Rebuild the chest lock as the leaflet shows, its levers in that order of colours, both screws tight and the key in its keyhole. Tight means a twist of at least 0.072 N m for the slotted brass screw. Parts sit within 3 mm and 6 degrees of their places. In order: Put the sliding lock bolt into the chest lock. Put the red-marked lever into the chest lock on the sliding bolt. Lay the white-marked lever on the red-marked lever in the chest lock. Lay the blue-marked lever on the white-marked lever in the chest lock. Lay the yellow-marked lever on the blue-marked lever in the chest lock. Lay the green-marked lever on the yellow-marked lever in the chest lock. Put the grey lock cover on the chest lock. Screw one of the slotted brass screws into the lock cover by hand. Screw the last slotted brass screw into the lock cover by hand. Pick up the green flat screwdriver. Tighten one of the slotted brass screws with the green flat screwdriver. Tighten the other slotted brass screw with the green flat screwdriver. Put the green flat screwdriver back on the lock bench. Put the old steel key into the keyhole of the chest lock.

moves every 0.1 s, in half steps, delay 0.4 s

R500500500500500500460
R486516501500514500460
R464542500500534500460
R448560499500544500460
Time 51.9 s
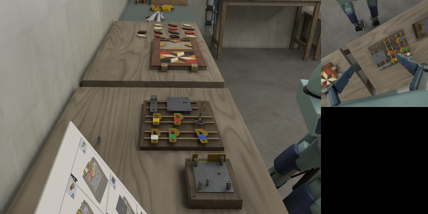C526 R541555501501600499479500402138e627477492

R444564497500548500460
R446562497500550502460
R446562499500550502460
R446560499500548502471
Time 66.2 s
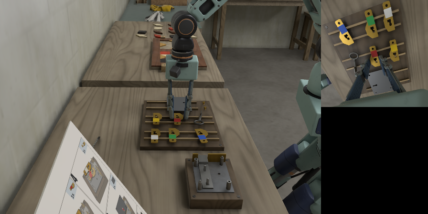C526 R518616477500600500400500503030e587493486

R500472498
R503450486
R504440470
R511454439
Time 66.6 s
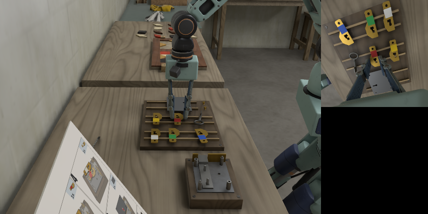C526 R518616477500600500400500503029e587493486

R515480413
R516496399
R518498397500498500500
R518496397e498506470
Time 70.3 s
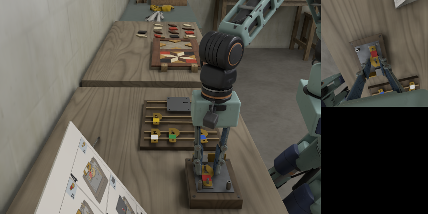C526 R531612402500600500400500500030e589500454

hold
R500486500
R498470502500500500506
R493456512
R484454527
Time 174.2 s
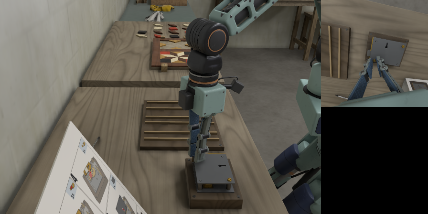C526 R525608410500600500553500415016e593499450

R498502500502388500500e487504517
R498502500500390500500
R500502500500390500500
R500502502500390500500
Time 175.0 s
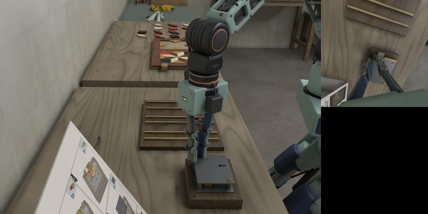C526 R525608410500600500579500562015e586499460

R500502500500392500500e485506519
R500502500500416500500
R502502500500460500500
hold
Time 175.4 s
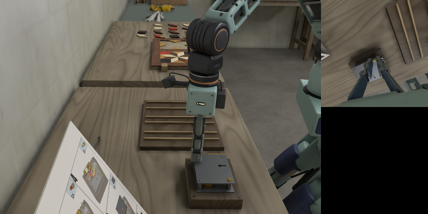C526 R525608410500600500507500600016e583500465

hold
hold
R500502500500502500492
hold
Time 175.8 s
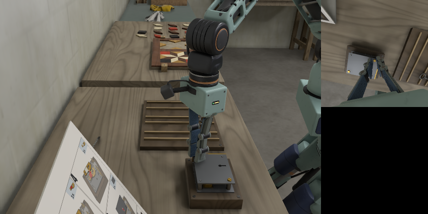C526 R525608410500600500450500586016e580501469

hold
hold
R500500500500526500500
R500500500500570500497
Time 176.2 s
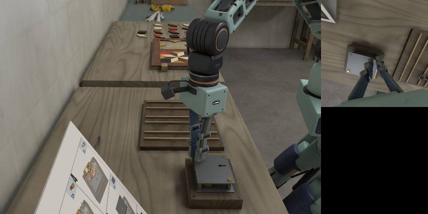C526 R525608410500600500450500586009e580501469

R500500500500600500505
R500500500500610500500
R500500500500610500500
R500500500500608500500
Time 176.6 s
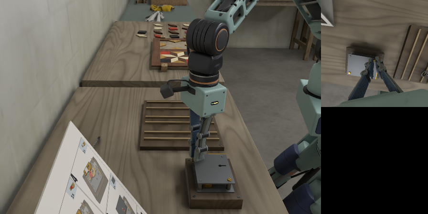C526 R525608410500600500463500593008e581501468

R500500500500610500500
R500500500500610500500e520494473
R500500500500610502500
R500500500500610502500
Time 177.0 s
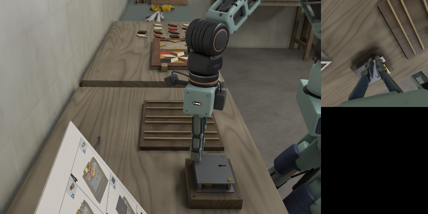C526 R525608410500600500543500590008e584500463

R500500500500610500500
R500500500500610500500
R502500500500610500500
R502500500498610500500
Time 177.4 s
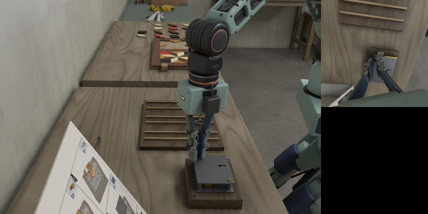C526 R525608410500600500596500529009e588499458

R502500500498610500500e520502473
R502500500500610500500
R502500500502610500500
R502500500500610500500
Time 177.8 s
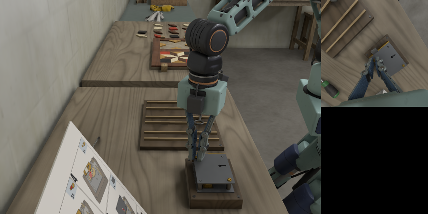C526 R525608410500600500585500448008e591499453

R502500500498610500500
R502500500498610500500
R502500500500610500500
R502500500500610500500
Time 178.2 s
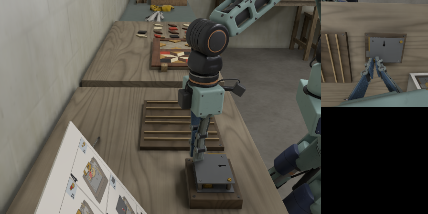C526 R525608410500600500519500402008e595500448

R502500500500610500500
R502500500500610500500e518512469
R502500500500610500500
R502500500500612500500
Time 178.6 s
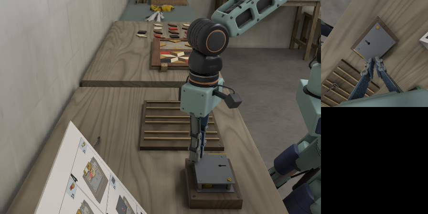C526 R525608410500600500439500420008e598501443

R502500500498610500500
R502500500498610500500
R502500500500610500500
R502500500500610500500e516522467
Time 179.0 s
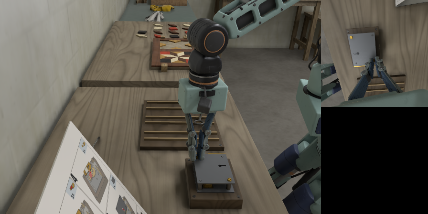C526 R525608410500600500400500491008e601503437

R502500500500586500500
R502500500502540500500
hold
hold
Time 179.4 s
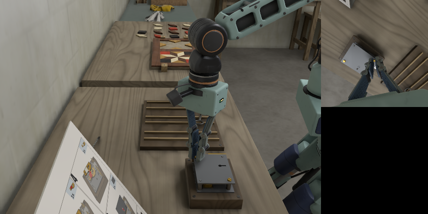C526 R525608410500600500427500569008e604506432

R502500500500498498514
hold
hold
hold
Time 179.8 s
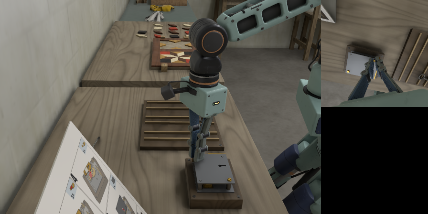C526 R525608410500600500450499587008e606509428

hold
hold
R500498500
R500488500e502484500
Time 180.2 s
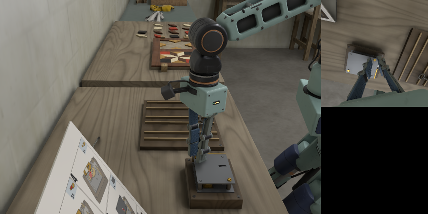C526 R525608410500600500449500586022e606509428

R500472500e502468500
R500456500e502456502
R500448500e502454504
R498450500e502454502
R498454502e502456500
